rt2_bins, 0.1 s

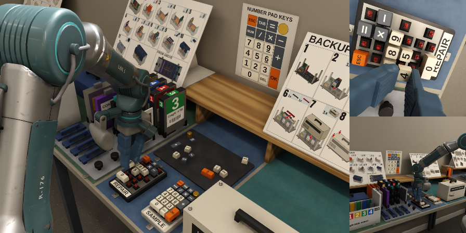R 411 296 54, -17 -2 -99, -98 -9 17, 14. Base. Camera 72 -344 699, 52 64 -57, 78 -63 0

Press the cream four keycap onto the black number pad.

0 128 128 128 128 128 128 231 128 128 128
